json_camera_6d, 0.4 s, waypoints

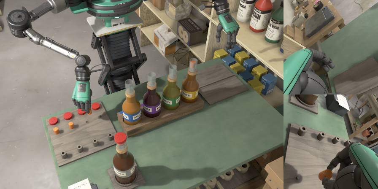R -242 65 1286, 2 70 71, -7 71 -70, 6, tips 15 32 124, 16 62 125, 6 44 69, -10 41 61, -22 40 55. L 380 -238 1319, 2 70 71, -48 -62 63, 53, tips 15 -13 124, 24 -80 126, 7 -81 125, -10 -40 66, -22 -40 59. Base. Camera 1043, -3 -70 -71
{"right": {"position": [-0.242, 0.065, 1.286], "rotation": [0.998, 0.037, -0.060, -0.069, 0.713, -0.698], "gripper": 0.006, "thumb": [0.015, 0.032, 0.124], "index": [0.016, 0.062, 0.125], "middle": [0.006, 0.044, 0.069], "ring": [-0.010, 0.041, 0.061], "little": [-0.022, 0.040, 0.055]}, "left": {"position": [0.380, -0.238, 1.319], "rotation": [-0.879, 0.352, -0.321, -0.476, -0.617, 0.626], "gripper": 0.053, "thumb": [0.015, -0.013, 0.124], "index": [0.024, -0.080, 0.126], "middle": [0.007, -0.081, 0.125], "ring": [-0.010, -0.040, 0.066], "little": [-0.022, -0.040, 0.059]}, "base": [0.000, 0.000, 0.000]}

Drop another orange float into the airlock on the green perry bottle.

{"right": {"position": [-0.136, -0.043, 1.243], "rotation": [0.990, -0.117, 0.080, 0.140, 0.705, -0.695], "gripper": 0.000, "thumb": [0.015, 0.038, 0.123], "index": [0.016, 0.057, 0.124], "middle": [0.006, 0.044, 0.070], "ring": [-0.010, 0.040, 0.062], "little": [-0.022, 0.040, 0.055]}, "left": {"position": [0.381, -0.238, 1.319], "rotation": [-0.879, 0.352, -0.321, -0.476, -0.618, 0.626], "gripper": 0.053, "thumb": [0.015, -0.013, 0.124], "index": [0.024, -0.081, 0.126], "middle": [0.007, -0.081, 0.125], "ring": [-0.010, -0.040, 0.066], "little": [-0.022, -0.040, 0.059]}, "base": [0.000, 0.000, 0.000]}
